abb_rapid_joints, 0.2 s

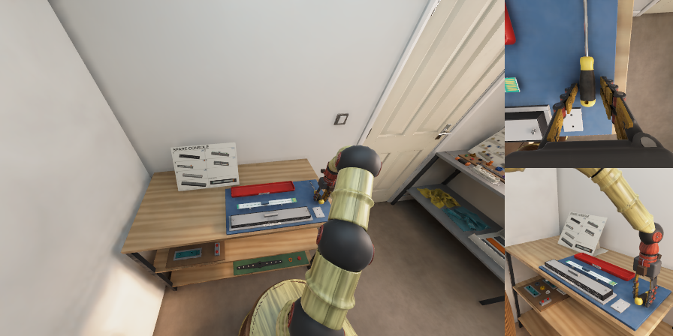R joints 47 40 19 77 2 42 146, 508 -498 36, 4 -1 -100, -25 -97 0, 50. Torso joints 252. Camera 55 153 901, 68 -28 -67, -38 -93 0
MoveAbsJ [46.8,39.9,19.1,76.9,2.1,41.6,146.4], vmax, fine, tool0;
g_MoveTo 49.7;
Set_torso [252.2];

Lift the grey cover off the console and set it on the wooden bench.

MoveAbsJ [46.8,39.5,18.9,77.1,2.0,42.0,146.4], vmax, fine, tool0;
